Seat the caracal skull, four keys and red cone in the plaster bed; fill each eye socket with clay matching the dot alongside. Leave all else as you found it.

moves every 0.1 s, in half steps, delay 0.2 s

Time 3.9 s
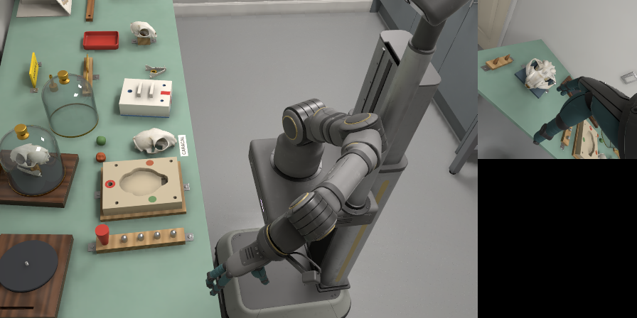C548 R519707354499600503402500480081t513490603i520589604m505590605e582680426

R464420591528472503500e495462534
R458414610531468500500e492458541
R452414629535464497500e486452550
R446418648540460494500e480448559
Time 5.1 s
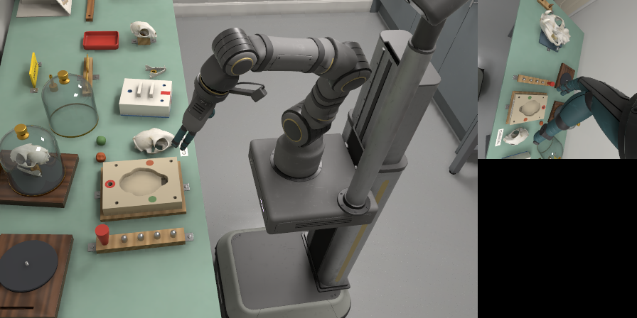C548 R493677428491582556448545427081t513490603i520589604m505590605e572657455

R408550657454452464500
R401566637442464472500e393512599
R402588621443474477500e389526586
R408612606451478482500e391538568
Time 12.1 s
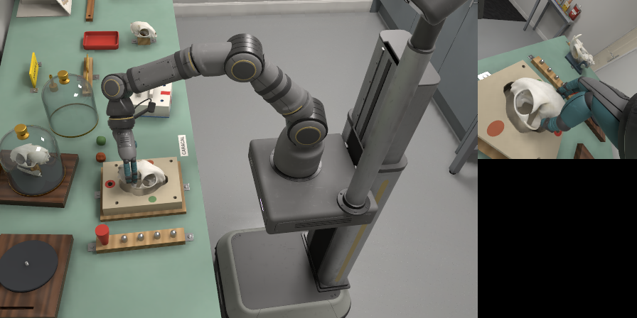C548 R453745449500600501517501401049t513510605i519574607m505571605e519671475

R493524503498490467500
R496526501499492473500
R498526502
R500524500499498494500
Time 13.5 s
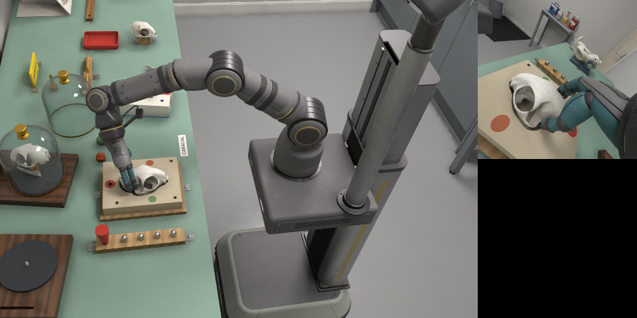C548 R453753449519598500522496403048t513510604i520573606m505570606e509684475

R498494500498498510500
R500498500497498516500
R502504500496500518500
R504508501497500516500
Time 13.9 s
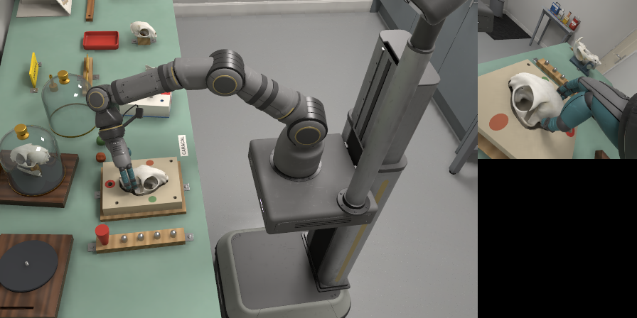C548 R452753449515599499524496403047t513511604i520573606m505569606e509683475

R504508501498500510500
hold
hold
hold
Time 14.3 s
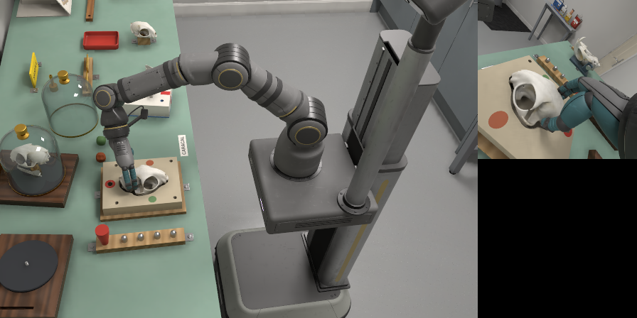C548 R452753449507600498524496403048t513511604i520573606m505569606e512679476

hold
R500502500500500500500
R500496500t500519497i500498500
R498490500500500502500
R498486500499500506500
R500484502498500512500
R500484502497500514500
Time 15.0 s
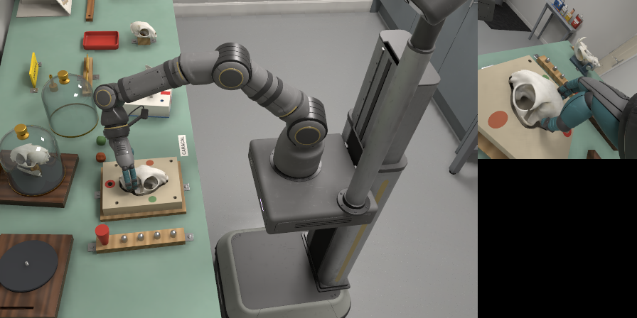C548 R452752449506600498524497403047t513511604i520573606m505569606e513678476

R500488502498500512500
hold
hold
hold
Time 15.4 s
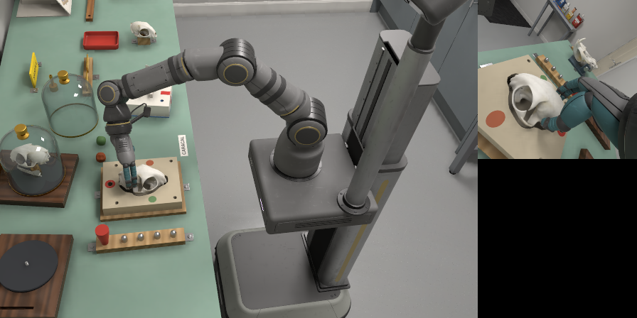C548 R452750449499600497525497403047t513511604i520573606m505569606e515675477

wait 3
R500506500501498494500
R500514500502498488500
R500518500503498486500
R498518502502500488500
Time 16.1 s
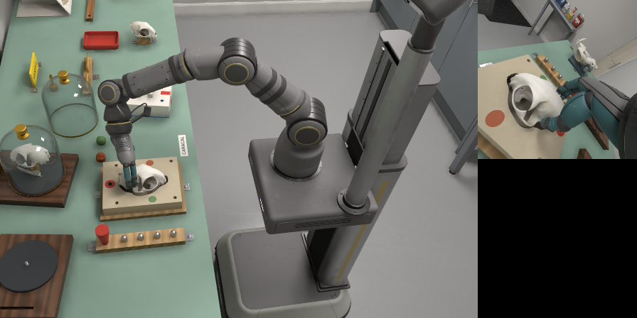C548 R452750449500600497525497403047t513511604i520573606m505569606e515675477

hold
R500506502
hold
Rt499518497m500484495
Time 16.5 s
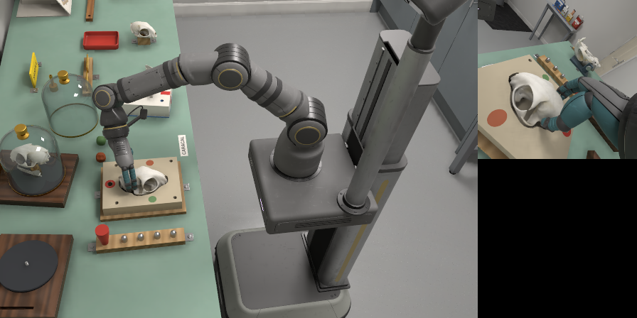C548 R452753449506600498525496403047t513511604i520573606m505569606e512679476

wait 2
Rt499509499i500499500m500492498
Rt501500500i500500501m500500501
Rt500499500i500501500m500501500
Rt500498500i500502500m500501500
Rt500498500i500502500m500502500
Rt500498500i500503500m500502500
Rt500492500i500506500m500507500
Rt499493500m500505499
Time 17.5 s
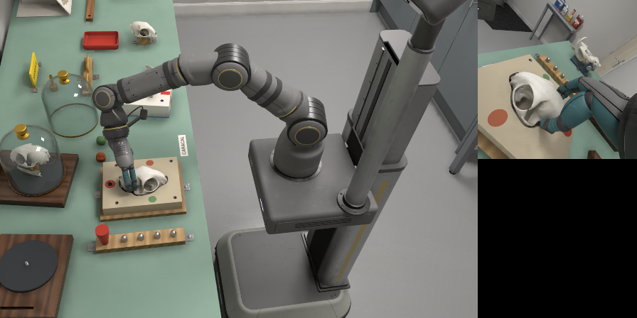C548 R452753449506600498525497403053t513508604i520576606m505572606e512679476

Rt499495500i500502499
Ri500498499
R500490500500502502500i500497499
R500476500501504504500i500497499
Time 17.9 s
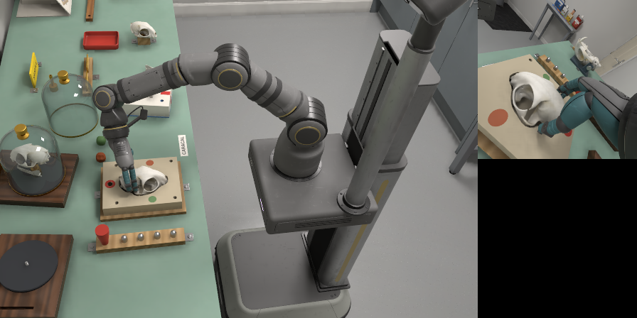C548 R452753449506600498525497403064t513502604i520580606m505577605e512679476

R502460500501508506500m500499500
R502448500503510507500i500499500
R502446502503510507500
R500452500503510507500
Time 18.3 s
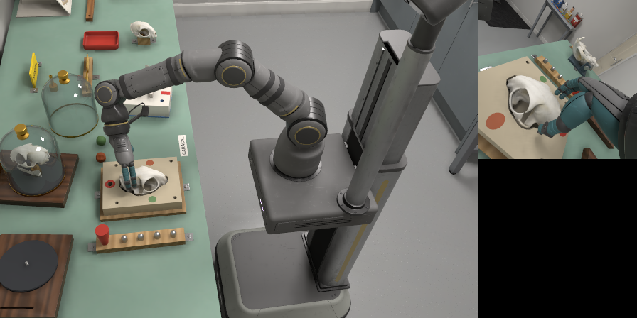C548 R452749449504600498522498403062t513501604i520576605m505577605e514677476

R500468500
hold
hold
R500498502
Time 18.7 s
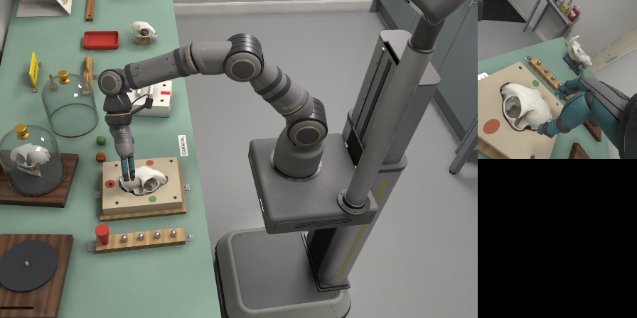C548 R452742449500600500517500402062t513501604i520576605m505576605e519672476

hold
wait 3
R516500483t500507500i500494500m500494500
R533500460t500512500i500488500m500489500
R556502434t500513500i500488500m500488500
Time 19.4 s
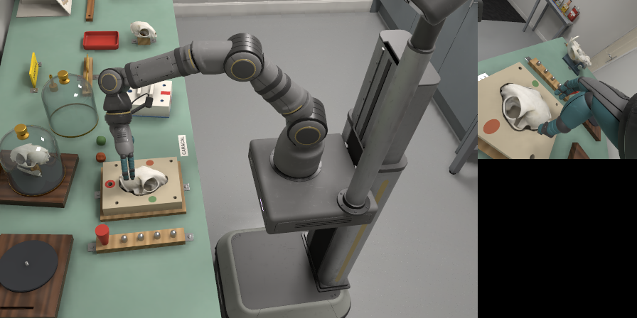C548 R452741449500600500517500402062t513502604i520576605m505576605e519672476

R572504414t500512500i500489500m500488500
R582512404t500502500i500499500m500499500
R583520400t501508499i500496499m500497499
R583528402500500500500t500501500i500497500m500497500
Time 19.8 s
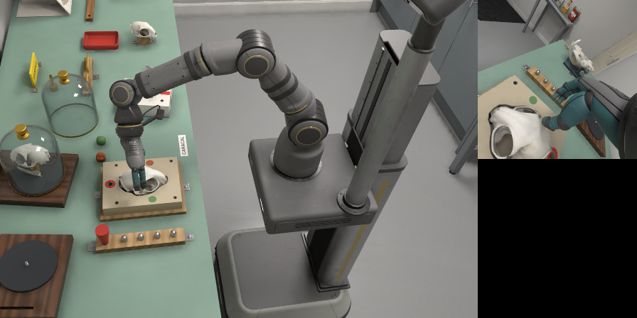C548 R462742437500600500517500402035t513515604i520563605m505563605e525667473

R580534404t500503500e536482471
R572542416t500503500m500498500
R558550432t500501500m500499500
R537558458t500504500i500498500m500498500
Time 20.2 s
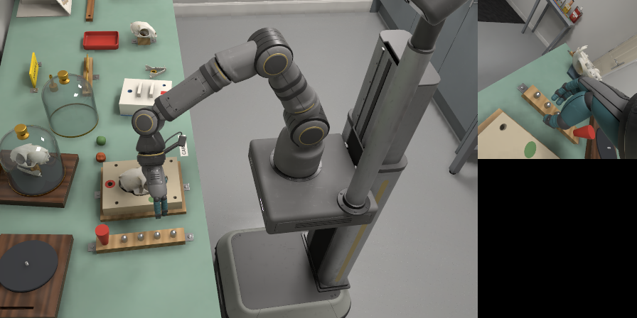C548 R476747420500600500517500401029t513518604i520560605m505560605e532662469

R518560481t500499500i501500500m500500501
R505552497
R500540502i500501500
R500524502
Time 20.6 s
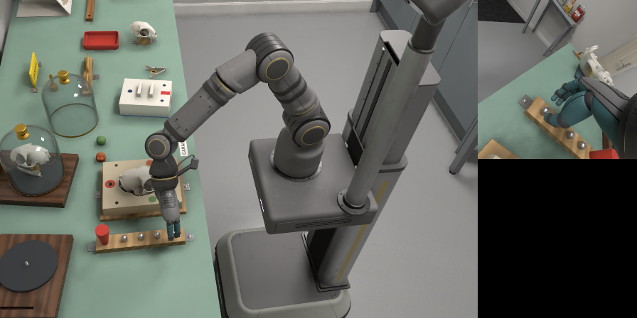C548 R482757413500600500517500401026t513520604i520559605m505559605e532663466

hold
hold
hold
hold
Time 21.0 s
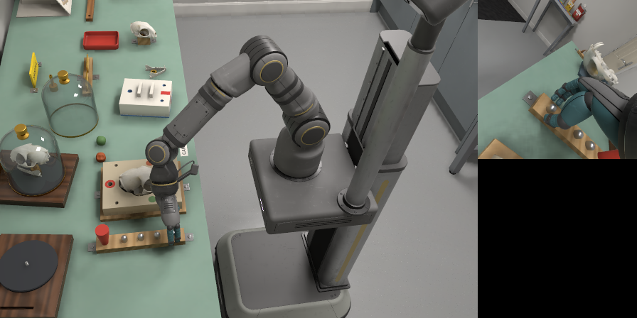C548 R482761413500600500517500401028t513519604i520559605m505560606e529665465

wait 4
R498498502
hold
hold
hold
Rt500502500i500497500m500496499
Rt500504500i500495500m500494499
hold
Rt500504500i500495500m500495500
Rt500503500i500495500m500496500
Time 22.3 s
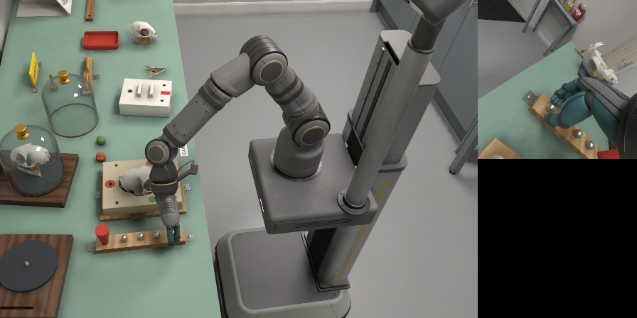C548 R482761413500600500517500401022t513521604i520556605m505556605e529665465

Rt500503500i500495500m500496500
Rt500503500i500495500m501496500
Rt500503500i500495500m501496500
Rt500504500i500499500m500496500
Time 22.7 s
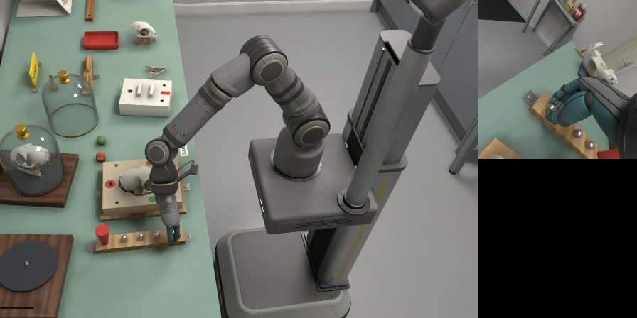C548 R482761413500600500517500401014t513524604i520551605m505551605e529665465

Rt500499500m500495500
Rt500504499i499496499m500499499
Rt501510497i499492498m500497498
R500498502t501513496i499492497m499496497
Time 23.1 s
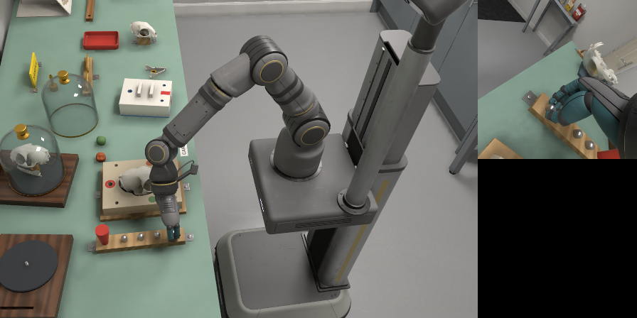C548 R482761413500600500517500401011t513525605i520550606m506547606e529665465

R500482502
R500462502t501512496i498492497m499495498
R499436504t502512496
R498420512
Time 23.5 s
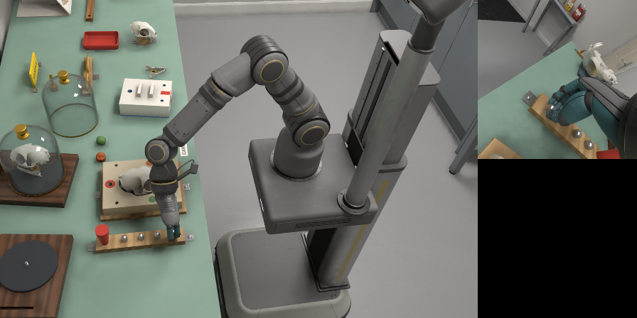C548 R482760413500600500517500401008t513527604i521548605m505547604e530664465

R495426538
R492446572500500498500
R490472604
R486488624t501513496i498490497
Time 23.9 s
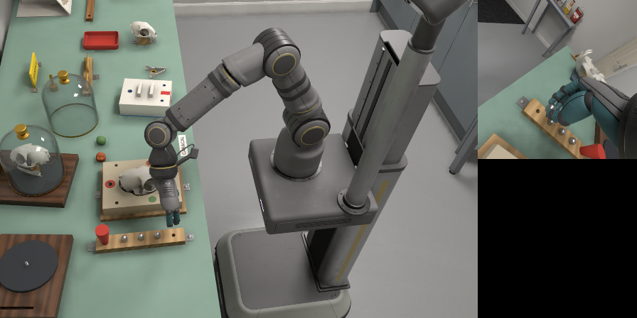C548 R482747417499600500517500401008t513527604i520549606m505546605e536661467

R486496632t501515495i498489496m500495497
R486498634t502516495i498488496m500494497
R487500636
R486500634
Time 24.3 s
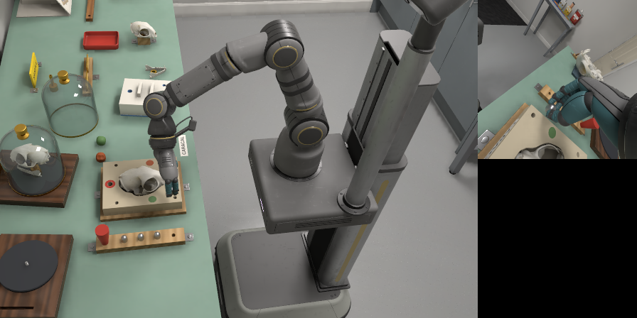C548 R480745438500600500517500401008t512527604i521548606m505546604e538659472

R487502628
R488506614
R492518582
R494528550
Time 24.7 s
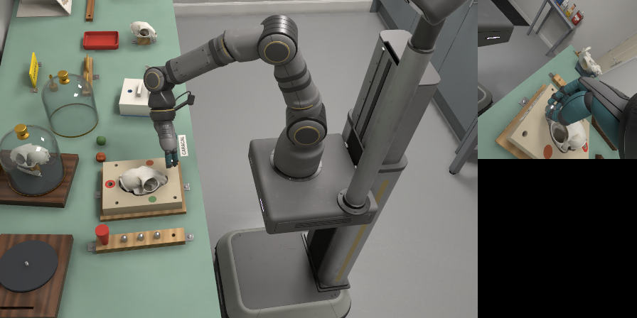C548 R477745461500600500517499401007t513527604i522548606m505547605e537659477

R498524522
hold
hold
hold
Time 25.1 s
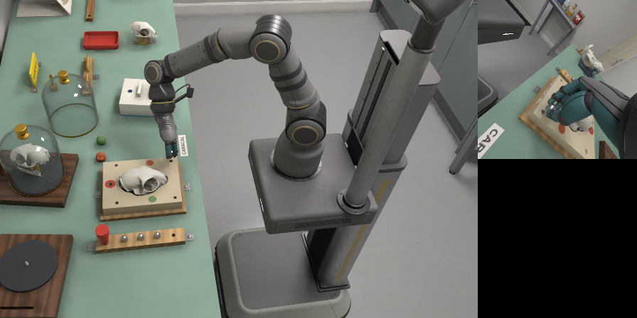C548 R476749469501600500517500402007t513527604i522548606m505547605e533661480

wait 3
Ri496489495
hold
hold
R496508497
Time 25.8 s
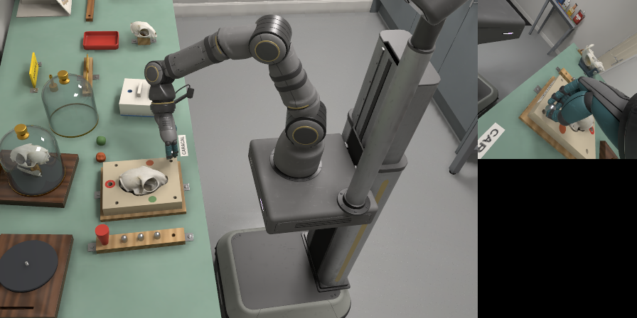C548 R476749469500600500517500401007t513527604i521548606m505546605e533661480

R495518495
R495522495
R496522497
R498520500
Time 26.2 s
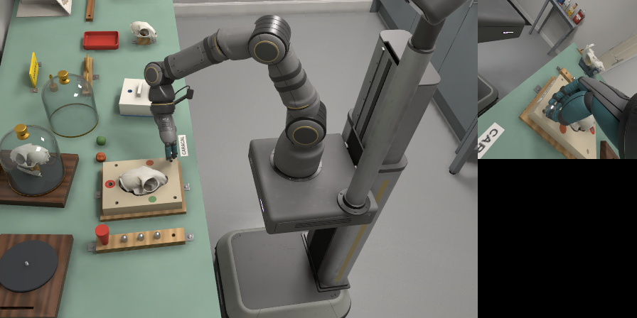C548 R476750469500600500517500401007t513527604i520548606m505546605e532662480

R500518502
R500512500
hold
hold
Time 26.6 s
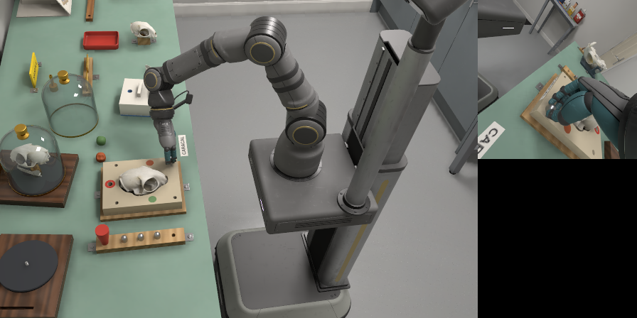C548 R476754468501600500517500401007t513527604i520548606m505546604e531663481

Rt501513496i498491497m500497499
Rt500504499i499497499m500499500
Rt500499500i500501500m500501500
Rt500499500i500501500m500501500
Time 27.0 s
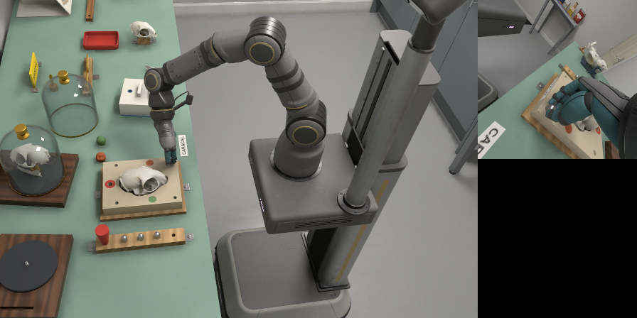C548 R476755468500600500517500401007t513527604i520548606m505546604e530663481

Rt500498500i500502500m500502500
Rt500498500i500502500m500503500
Rt500495499i500507499m500508500
Rt500494500i500510499m500509501
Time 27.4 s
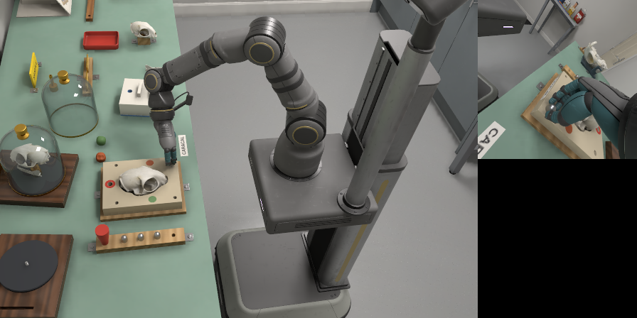C548 R476755468500600500517500401011t513525604i520550606m505547604e530663481

Rt500497500i500508500m500508501
Ri500503500
R500496502t500501500m501502500
R500476500
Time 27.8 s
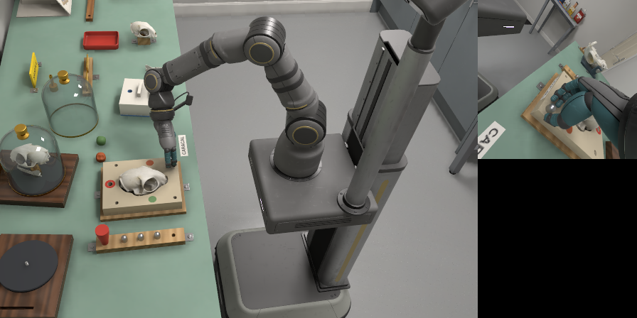C548 R476755468500600500517500401025t513520604i520558605m505556605e530663481

R499456496
R497444475
R496446450
R494464417500500500500
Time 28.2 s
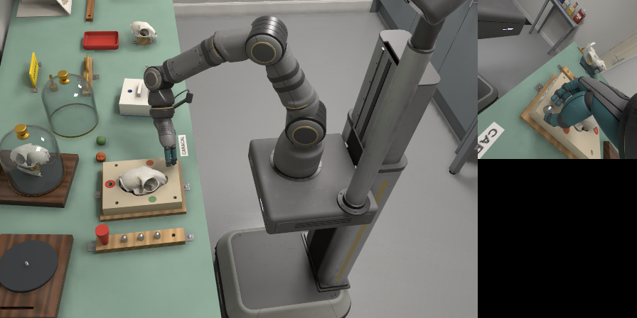C548 R476752468500600500517500401025t513520604i520558605m506558605e532662480

R493484393
R492498376
R491502372
R491504372
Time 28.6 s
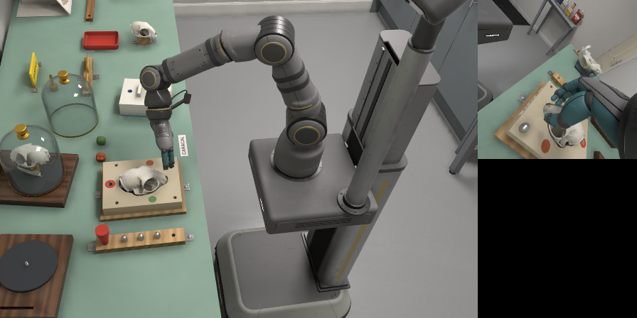C548 R475745456500600500517500401025t513520604i520558605m506558605e535660477

R493504372500500502500
R493504372
R492506376e480516457
R492522394
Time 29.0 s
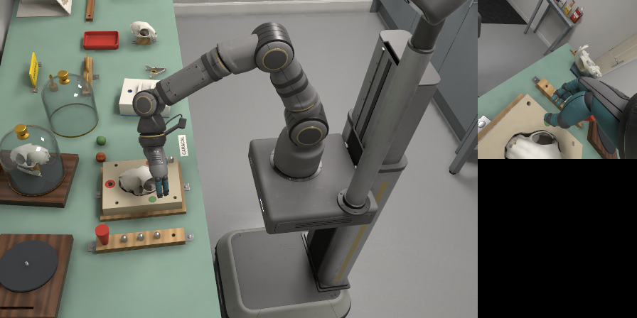C548 R474745434500600501517501401025t513520604i520558605m506558605e533661472

R494542419
R497560453
R498568479
R499562496
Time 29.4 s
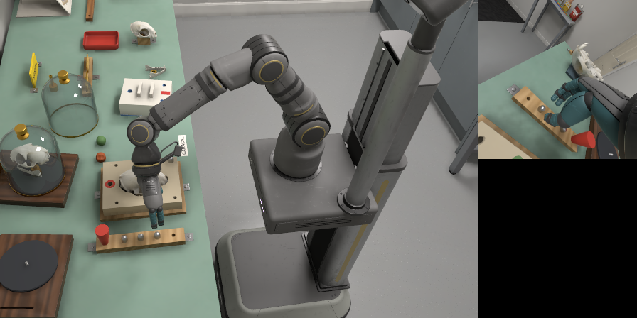C548 R473749414500600501517501402025t513520604i520558605m506558605e529665465

R500548502
R500528502
hold
hold
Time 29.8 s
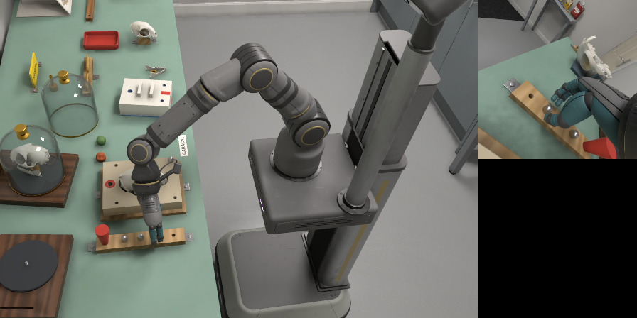C548 R472760411500600501517501401025t513520604i520558605m506558605e524669463

hold
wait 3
Rt500504500i500496500m500495500
hold
Rt500504500i500496500
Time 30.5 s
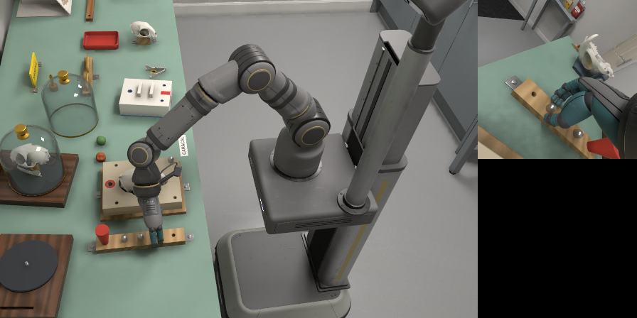C548 R472761412500600500517501401025t513521604i520558605m506558605e523669463

Rt500504500i500495500m500495500
Rm500495500
Rt500503500i500495500m500495500
Rt500504500i500495500m500495500
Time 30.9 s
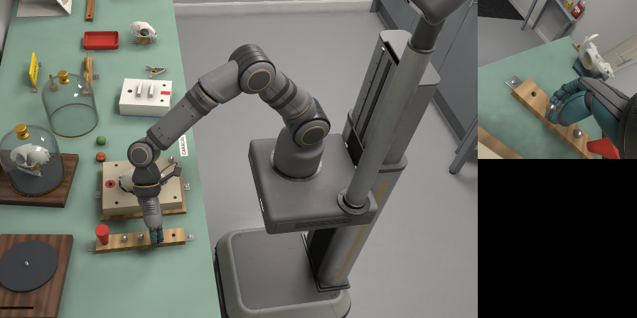C548 R472761412500600500517501401014t513525604i520553605m506551605e523669463

Rt500499500i499500500m500495500
Rt500504499i499498499m499499499
Rt501511497i499495498m499497498
Rt501516494i499493497m499495496
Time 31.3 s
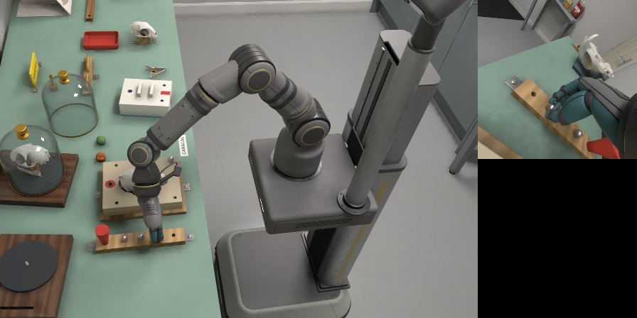C548 R472761412500600500517500401011t513525605i520551606m506547606e523669463

Rt501512496i499494498m500496498
R500492502t501512496i499492498m500495498
R500478502498500500500
R500456502t501510497i498491497
